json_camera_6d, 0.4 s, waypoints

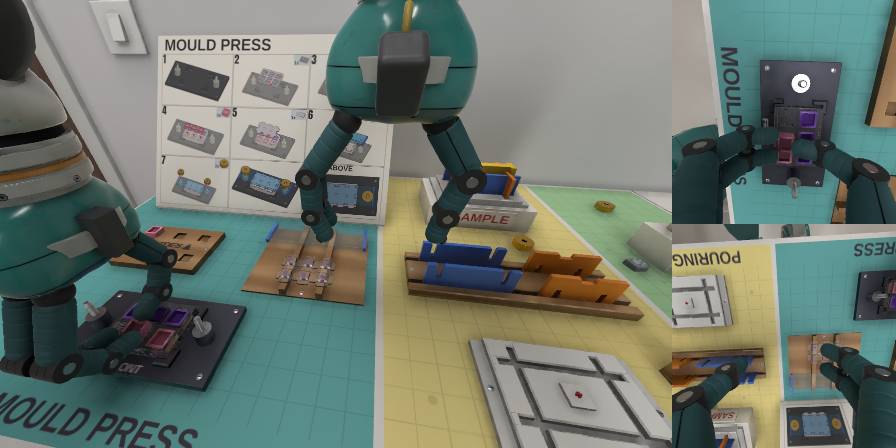R 39 -1 221, 0 82 57, -99 -8 12, 79, tips 0 -49 145, 12 47 147, -12 47 147. L -187 100 233, -2 84 54, 16 -53 83, 11, tips 0 16 130, 12 -13 131, -12 -13 131. Base. Head -12 34. Camera 242, 0 -82 -57
{"right": {"position": [0.039, -0.001, 0.221], "rotation": [-0.144, 0.560, -0.816, -0.990, -0.082, 0.119], "gripper": 0.079, "thumb": [0.000, -0.049, 0.145], "index": [0.012, 0.047, 0.147], "middle": [-0.012, 0.047, 0.147]}, "left": {"position": [-0.187, 0.100, 0.233], "rotation": [-0.986, -0.102, 0.129, 0.164, -0.533, 0.830], "gripper": 0.011, "thumb": [0.000, 0.016, 0.130], "index": [0.012, -0.013, 0.131], "middle": [-0.012, -0.013, 0.131]}, "base": [0.000, 0.000, 0.000], "head": [-0.202, 0.601]}

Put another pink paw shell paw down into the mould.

{"right": {"position": [0.039, -0.001, 0.220], "rotation": [-0.144, 0.560, -0.816, -0.990, -0.082, 0.118], "gripper": 0.079, "thumb": [0.000, -0.049, 0.145], "index": [0.012, 0.048, 0.147], "middle": [-0.012, 0.048, 0.147]}, "left": {"position": [-0.187, 0.104, 0.236], "rotation": [-0.987, -0.099, 0.129, 0.162, -0.538, 0.828], "gripper": 0.000, "thumb": [0.000, 0.011, 0.127], "index": [0.012, -0.009, 0.129], "middle": [-0.012, -0.008, 0.128]}, "base": [0.000, 0.000, 0.000], "head": [-0.201, 0.601]}
